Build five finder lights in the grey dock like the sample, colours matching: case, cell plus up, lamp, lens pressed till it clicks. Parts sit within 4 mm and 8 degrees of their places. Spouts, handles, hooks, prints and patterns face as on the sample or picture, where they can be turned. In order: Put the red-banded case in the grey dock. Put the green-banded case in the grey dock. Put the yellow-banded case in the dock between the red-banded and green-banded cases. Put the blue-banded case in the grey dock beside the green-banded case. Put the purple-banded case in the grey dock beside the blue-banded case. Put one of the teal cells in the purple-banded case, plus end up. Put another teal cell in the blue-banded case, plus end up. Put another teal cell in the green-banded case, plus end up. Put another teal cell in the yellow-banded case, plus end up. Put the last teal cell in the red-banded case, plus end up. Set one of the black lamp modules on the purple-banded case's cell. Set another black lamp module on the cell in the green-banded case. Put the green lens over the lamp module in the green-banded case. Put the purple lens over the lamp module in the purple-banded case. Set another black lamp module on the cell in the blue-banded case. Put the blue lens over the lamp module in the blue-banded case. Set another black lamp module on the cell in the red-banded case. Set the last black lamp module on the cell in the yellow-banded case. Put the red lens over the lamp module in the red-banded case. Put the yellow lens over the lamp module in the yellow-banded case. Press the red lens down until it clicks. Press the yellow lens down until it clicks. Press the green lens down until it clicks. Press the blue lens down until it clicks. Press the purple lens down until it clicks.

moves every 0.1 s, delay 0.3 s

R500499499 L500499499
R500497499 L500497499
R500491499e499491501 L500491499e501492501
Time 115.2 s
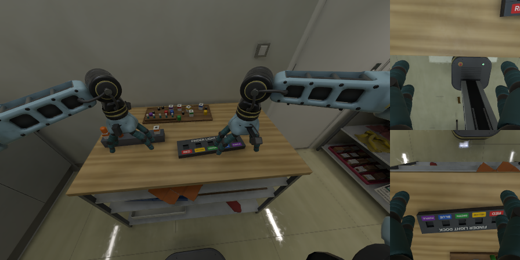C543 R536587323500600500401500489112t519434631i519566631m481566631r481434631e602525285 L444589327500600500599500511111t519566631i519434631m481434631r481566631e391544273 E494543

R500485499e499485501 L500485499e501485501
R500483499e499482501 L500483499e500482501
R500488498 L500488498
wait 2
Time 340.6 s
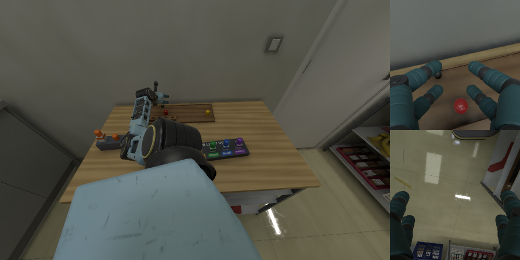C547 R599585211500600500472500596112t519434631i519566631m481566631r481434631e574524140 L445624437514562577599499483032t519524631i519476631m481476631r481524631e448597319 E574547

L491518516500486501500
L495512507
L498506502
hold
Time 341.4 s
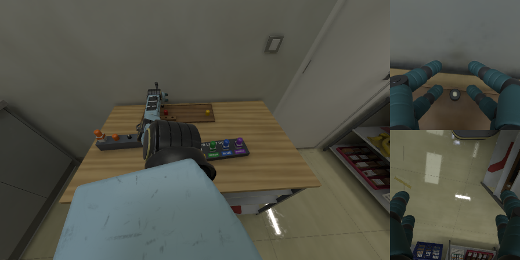C547 R599585211500600500472500596112t519434631i519566631m481566631r481434631e573524139 L438633451488562578599500515032t519524631i519476631m481476631r481524631e458593333 E574547

L499528500
L499527499
L499519499
hold
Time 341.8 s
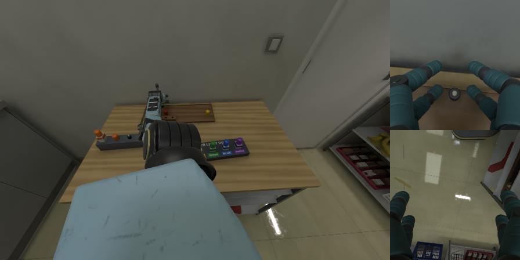C547 R599585211500600500472500596112t519434631i519566631m481566631r481434631e574524139 L438637452488562578599500515032t519524631i519476631m481476631r481524631e459593334 E574547

hold
hold
hold
Lt500496500i500506500m500504500r500495500
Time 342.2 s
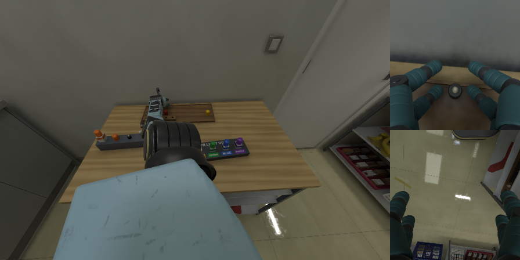C547 R599585211500600500472500596112t519434631i519566631m481566631r481434631e573524139 L438643452488562578599500515032t519524631i519476631m481476631r481524631e461592336 E574547

hold
Lt500496500m500504500r500495500
Lt500496500i500505500m500504500r500495500
Lt500496500m500504500r500495500
Lt500496500m500504500
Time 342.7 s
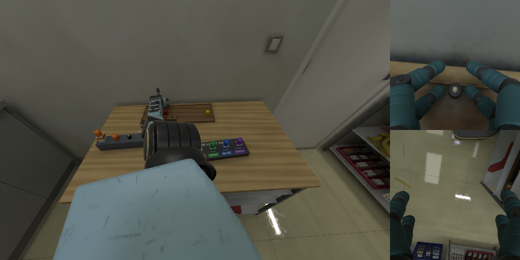C547 R599585211500600500472500596112t519434631i519566631m481566631r481434631e573524139 L438644452488562578599500515024t519521631i519480631m481479631r481520631e461592336 E574547

Lt500499500i500504499r500497499
Lt500495498i500510496m500508497r500491496
Lt500492497i500515494m500514495r500485494
Li500512495
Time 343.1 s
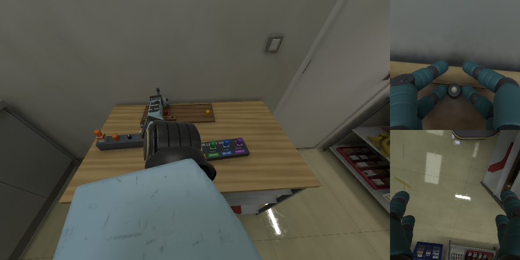C547 R599585211500600500472500596112t519434631i519566631m481566631r481434631e573524139 L438643452488562578599500515016t519516631i519484631m481482631r481516631e461592336 E574547

Lt500497499i500506498m500512496r500488496
Lt500505503i500489504m500502501r500501501
hold
hold
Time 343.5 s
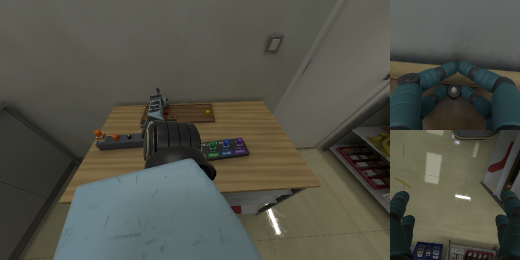C547 R599585211500600500472500596112t519434631i519566631m481566631r481434631e573524139 L438643452488562578599500515000t519510628i519496627m481483631r481514630e461592336 E574547

Lm500504499
Lt500501500m500504499
L500493499
L500482499m500504499r500498500
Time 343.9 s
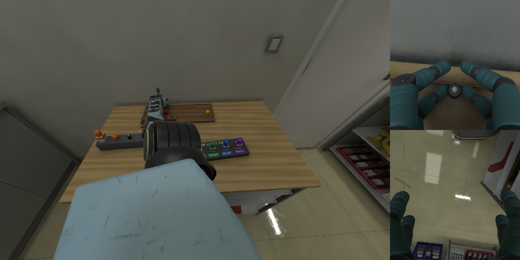C547 R599585211500600500472500596112t519434631i519566631m481566631r481434631e573524139 L438643452488562578599500515012t519515631i519486630m481483632r481517632e461592336 E574547

L503471494501503500500r500497499
L507464487501509500500
L513465477500516500500r500496499e473510470
L518469468500521500500r500496499e471509465
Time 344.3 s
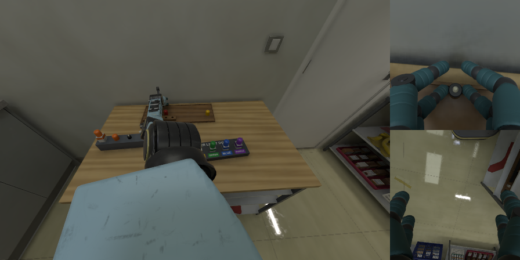C547 R599585211500600500472500596112t519434631i519566631m481566631r481434631e573524139 L438640452488562578599500515014t519515631i519485631m481484632r481518632e461592335 E574547

L523476462500524500500r500495499e472508463
L525481459500525500500m500504498r500495498
L527485458500525499500
L527488458500525499500r500495498
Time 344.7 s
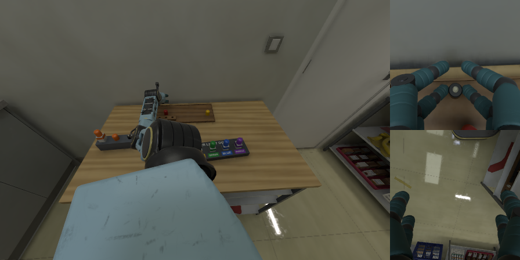C547 R599585211500600500472500596112t519434631i519566631m481566631r481434631e574524139 L443630445501562579600500498014t519515631i519485631m481484632r481517632e453596327 E574547

L527489458500525499500r500495498
L527491457500526499500r500494498
L527492457500526499500m500505498
L527493457500526499500
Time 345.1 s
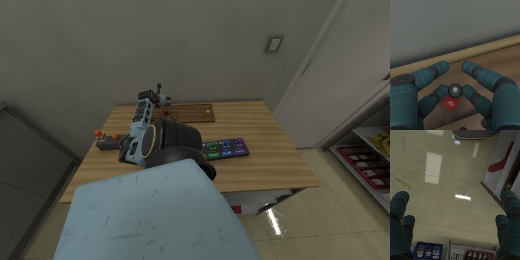C547 R599585211500600500472500596112t519434631i519566631m481566631r481434631e574524140 L452625431522562575596501471014t519515631i519485631m481484631r481517631e446599315 E574547

L527494457500525499500
L528495457500525499500r500494498
L528496457500525499500m500506499
L528496457500526499500r500493498
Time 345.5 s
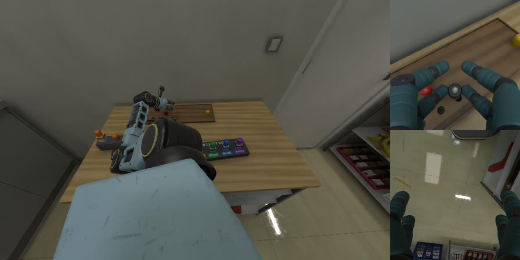C547 R599585211500600500472500596112t519434631i519566631m481566631r481434631e574524140 L462623417543562566584501445014t519515631i519485631m481484631r481516631e443600306 E574547

L527497456500526500500
L527497456499525500500
L527498457499525499500m500507498
L527499457499525499500r500493498
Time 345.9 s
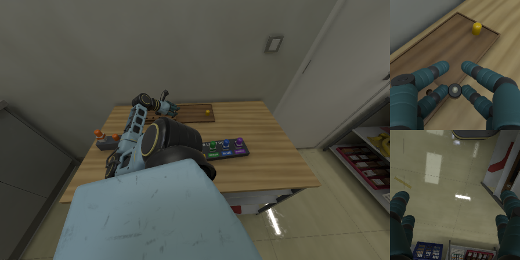C547 R599585211500600500472500596112t519434631i519566631m481566631r481434631e574524140 L472621403559562552566501424014t519515631i519485631m481484631r481516631e442600300 E574547

L527499457500526499500
L527499457500525499500
L528500457500525499500
L528501457499525499500m500508497
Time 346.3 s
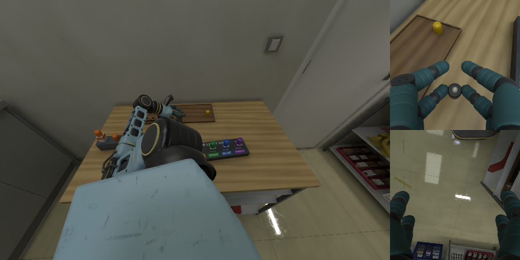C547 R599585211500600500472500596112t519434631i519566631m481566631r481434631e574524140 L481621388571562533542500409014t519515631i519485631m481484632r481516631e441600295 E574547

L527502457499525500500
L527502457499525500500r500492498
L527503457500525499500
L527504457500525499500
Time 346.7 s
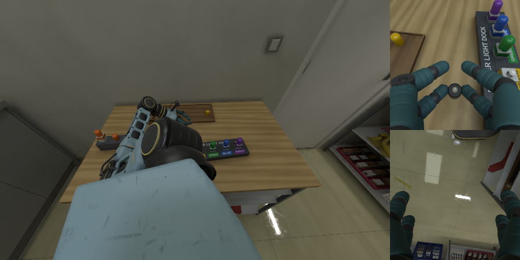C547 R599585211500600500472500596112t519434631i519566631m481566631r481434631e574524140 L491621374578562513516500401014t519515631i519485631m481484631r481516631e440600292 E574547

L527506458499525499500m500508497
L526507459499525500500
L522510466499521500500r500491497
L516514474500515499500
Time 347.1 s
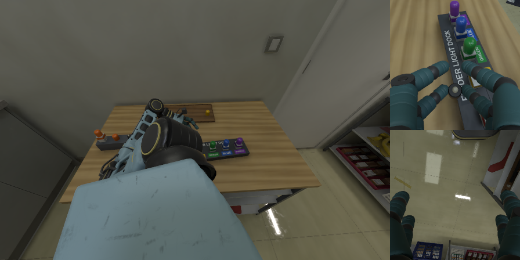C547 R599585211500600500472500596112t519434631i519566631m481566631r481434631e574524140 L500622359578562491488501401014t519515631i519485631m481484631r481516632e440600291 E574547

L510513484500509499500
Lr500491496
Lm500508497
Lr500490496
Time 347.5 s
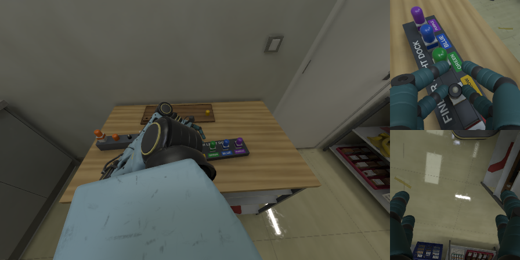C547 R599585211500600500472500596112t519434631i519566631m481566631r481434631e573524140 L507626348574562474466500406014t519515631i519485631m481484631r481516632e440600291 E574547

hold
hold
Lm500509497
hold
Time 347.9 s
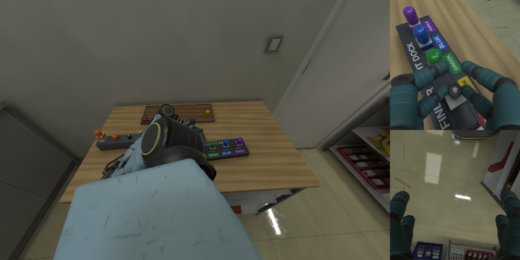C547 R599585211500600500472500596112t519434631i519566631m481566631r481434631e574524140 L507627347574562472464500407014t519515631i519485631m481484631r481516631e441601291 E574547

L498501500
L497502500
L497503500
hold
L499502500m500510497
L499503500
L499505499
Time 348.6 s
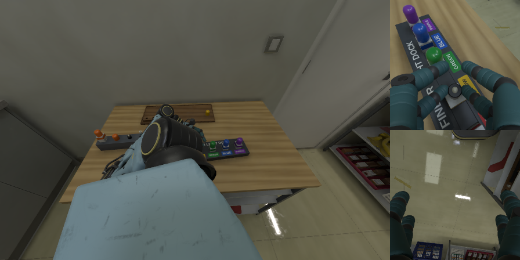C547 R599585211500600500472500596112t519434631i519566631m481566631r481434631e574524140 L507628347574562472464500407014t519515631i519485631m481484631r481516631e441601291 E574547

L499506499
L500507499r500490497
L500507500r500489496
L500506500m500510496
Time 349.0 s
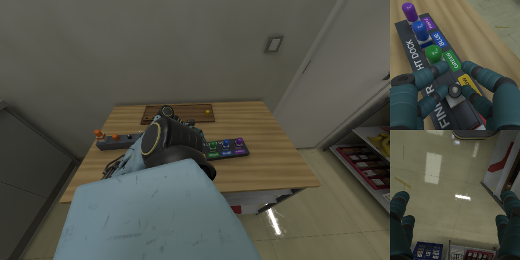C547 R599585211500600500472500596112t519434631i519566631m481566631r481434631e574524140 L507629347574562472464500407014t519515631i519485631m481484631r481516631e441601291 E574547

hold
hold
L499500499m500510496
hold
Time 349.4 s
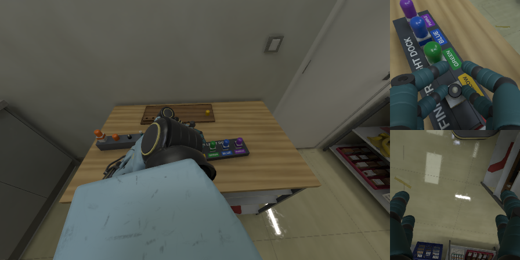C547 R599585211500600500472500596112t519434631i519566631m481566631r481434631e574524140 L507632347574562472464500407014t519515631i519485631m481484631r481516631e442602291 E574547

hold
hold
Lm500511496
L499500500
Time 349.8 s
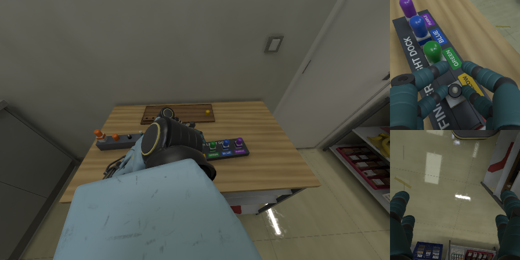C547 R599585211500600500472500596112t519434631i519566631m481566631r481434631e574524140 L507632347574562472464500407014t519515631i519485631m481484631r481516631e442602291 E574547

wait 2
Lt500501500i500498500m500510497r500490496
Lt500509500i500491500m500501498r500498497
Lm500499498r500500497
Lm500498498r500501498
L499500499m500497499r500502499
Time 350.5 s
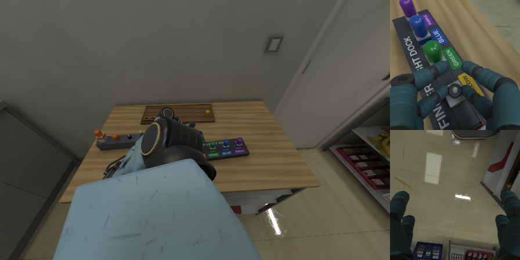C547 R599585211500600500472500596112t519434631i519566631m481566631r481434631e574524140 L507632347574562472464500407015t519516631i519484631m481484631r481516631e442602291 E574547

Lm500497499r500503500
Lm500495501r500505501
Lm500495502r500506502
hold
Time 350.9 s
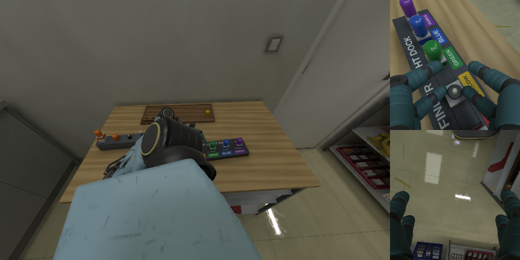C547 R599585211500600500472500596112t519434631i519566631m481566631r481434631e574524140 L507632347574562472464500407031t519524631i519476631m481481629r481518629e442602291 E574547

hold
L497491503500499500500t500504500i500495500m500495500r500506501
L493483509500497501500
L484480523499491502500m500496500r500504500
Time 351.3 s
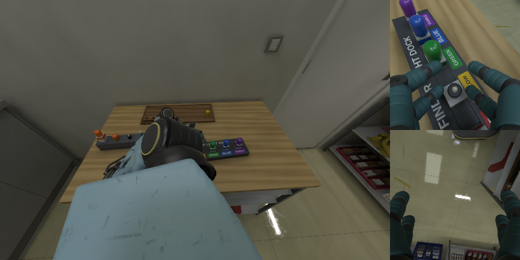C547 R599585211500600500472500596112t519434631i519566631m481566631r481434631e574524140 L507632347574562472464500407032t519524631i519476631m481476631r481523631e442602290 E574547

L475482536499484503500
L469487546499479503500
L466490550499477503500
L465493552499476504500
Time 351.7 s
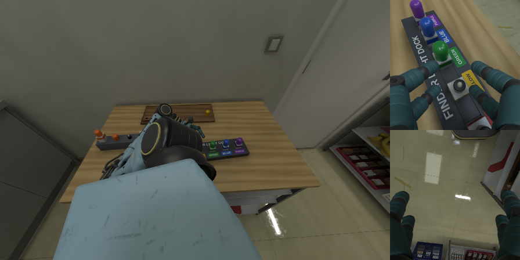C547 R599585211500600500472500596112t519434631i519566631m481566631r481434631e573524140 L504627352574563475469499405040t519528631i519472631m481472631r481528631e440601292 E574547

L464495553499475504500
L463497553500475504500
L463498553500475504500
L463500553500475504500
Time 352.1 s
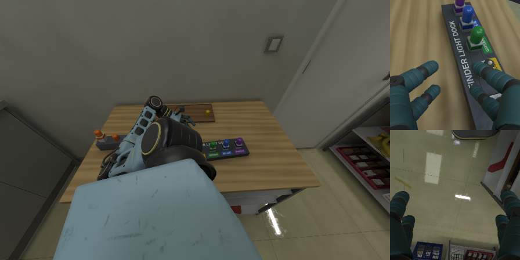C547 R599585211500600500472500596112t519434631i519566631m481566631r481434631e574524140 L493624369575565493494496400040t519528631i519471631m481472631r481528631e439598297 E574547

L463501554500475505500
L464502553500475505500
L464502553500475505500e499488524
L464503553499475505500
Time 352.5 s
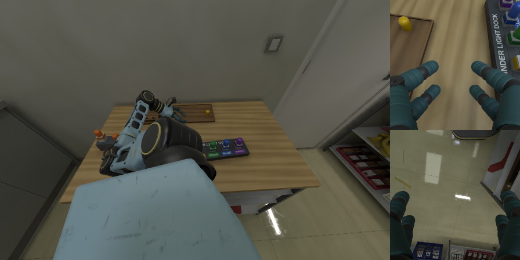C547 R599585211500600500472500596112t519434631i519566631m481566631r481434631e574524140 L481624387572568513522496403040t519528631i519471631m481472631r481528631e439596303 E574547

L463504553499475505500
L463506553500475505500
L463509553500475505500
L464512551500476505500
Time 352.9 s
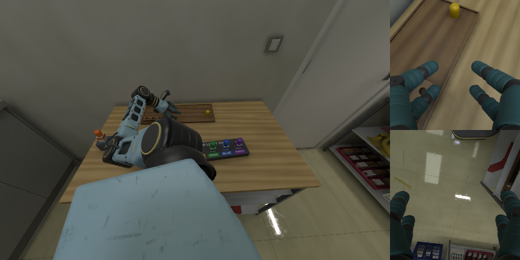C547 R599585211500600500472500596112t519434631i519566631m481566631r481434631e574524140 L469625405562572531548496412040t519528631i519471631m481472631r481528631e439593311 E574547

L466515548500477505500
L473518538500481504500
L481518526500485503500
L489513513
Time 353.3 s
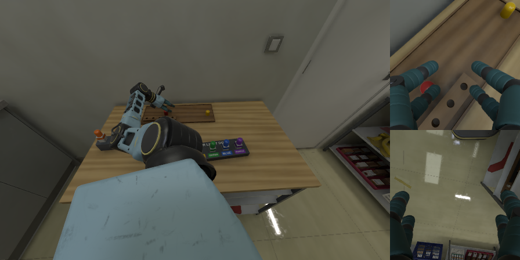C547 R599585211500600500472500596112t519434631i519566631m481566631r481434631e574524139 L457628423549575545570497428040t519528631i519471631m481472631r481528631e441589321 E574547

L495507505
hold
hold
hold
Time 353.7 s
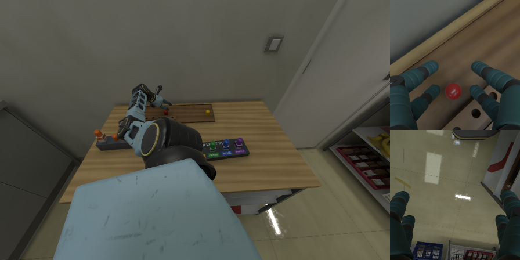C547 R599585211500600500472500596112t519434631i519566631m481566631r481434631e574524139 L450634431539577551580499440040t519528631i519471631m481472631r481528631e446586329 E574547

L499508499
L499517499
L499524498
L500524498
L500516499
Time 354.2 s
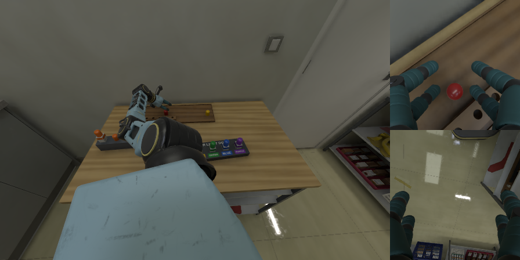C547 R599585211500600500472500596112t519434631i519566631m481566631r481434631e574524139 L450635432538577551580500441040t519528631i519471631m481472631r481528631e446586329 E574547

L499508499
hold
hold
hold
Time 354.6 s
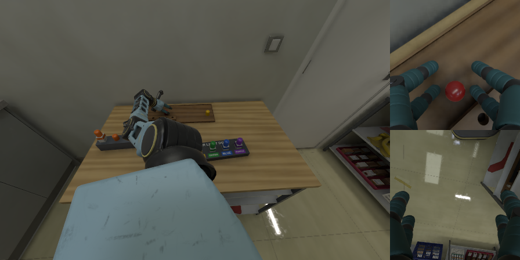C547 R599585211500600500472500596112t519434631i519566631m481566631r481434631e574524139 L450642432538577552580500441040t519528631i519471631m481472631r481528631e449588330 E574547

hold
L500499499
hold
L501498499
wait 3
L499499498t500495500i500505500m500505500r500495500
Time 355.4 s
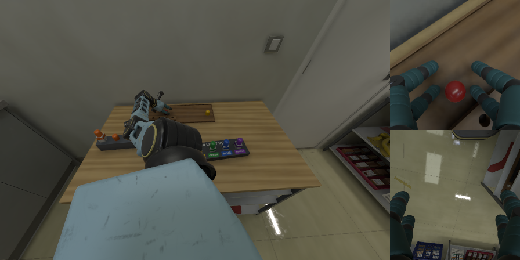C547 R599585211500600500472500596112t519434631i519566631m481566631r481434631e574524139 L450643432538577552580500441040t519528631i519471631m481472631r481528631e449588331 E574547

hold
Lt500495500m500505500r500495500
L499499498t500495500i500505500m500505500r500495500
Li500504500m500504500r500495500
Lt500499500i500501500m500502500r500499500
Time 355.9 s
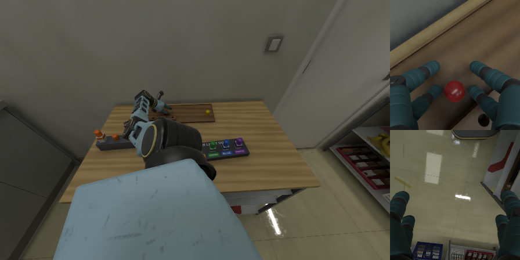C547 R599585211500600500472500596112t519434631i519566631m481566631r481434631e574524139 L450643432538577552580500441034t519525631i519474631m481475631r481525631e449588330 E574547

Lt500496498i500506498m500507498r500494498
Lt500493497i500510497m500512496r500489496
Lt500493498i500511497m500512496r500488496
Li500507498r500489497
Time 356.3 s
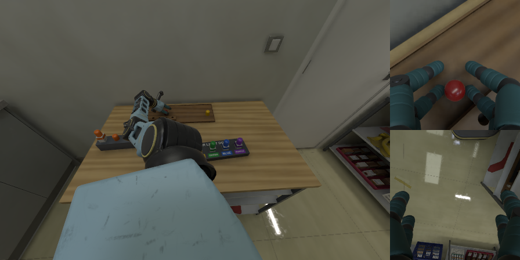C547 R599585211500600500472500596112t519434631i519566631m481566631r481434631e574524139 L450643431538577552580500441025t519520631i519478631m481478631r481521631e449588330 E574547

Lt500505503i500495503m500500501r500499501
Lt500506502
hold
hold
